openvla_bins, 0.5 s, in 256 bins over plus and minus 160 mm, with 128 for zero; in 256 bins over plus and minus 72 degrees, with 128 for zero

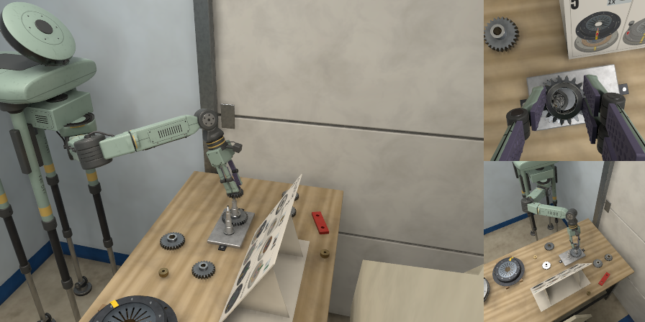R -25 79 1410, 38 88 30, -42 45 -79, 39. Base. Camera 925, -2 -88 -48

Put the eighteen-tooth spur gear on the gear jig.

111 149 96 128 134 131 57 128 128 128
